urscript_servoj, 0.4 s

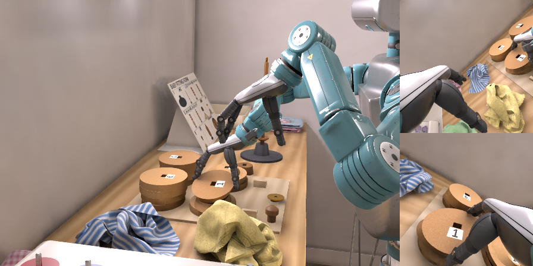R joints 93 5 -97 96 40 -88 114, 529 58 860, 9 17 -98, 96 -26 4, 96, tips 15 -14 122, 22 108 123, 3 103 126. L joints 57 66 -6 138 76 -109 49, 409 320 1052, 0 0 -100, -100 0 0, 96, tips 15 12 123, 21 -106 124, 4 -106 125. Torso joints 231. Base. Camera 313 1260 1289, 21 -95 -24, -98 -22 2
servoj([1.6212, 0.0871, -1.6905, 1.6765, 0.7059, -1.5302, 1.9886]) # right
rq_move(0) # right
set_thumb([0.015, -0.014, 0.122]) # right
set_index([0.022, 0.108, 0.123]) # right
set_middle([0.003, 0.103, 0.126]) # right
servoj([0.9932, 1.1563, -0.1127, 2.4054, 1.3228, -1.9041, 0.8480]) # left
rq_move(0) # left
set_thumb([0.015, 0.012, 0.123]) # left
set_index([0.021, -0.106, 0.124]) # left
set_middle([0.004, -0.106, 0.125]) # left
set_torso([0.231])
set_base([0.000, 0.000, 0.0000])

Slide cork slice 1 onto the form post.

servoj([1.7331, 0.3323, -1.6082, 1.9237, 0.8186, -1.5525, 1.8879]) # right
rq_move(90) # right
set_thumb([0.015, 0.015, 0.128]) # right
set_index([0.020, 0.089, 0.128]) # right
set_middle([0.005, 0.089, 0.126]) # right
servoj([0.9902, 1.1573, -0.1108, 2.4055, 1.3229, -1.9027, 0.8474]) # left
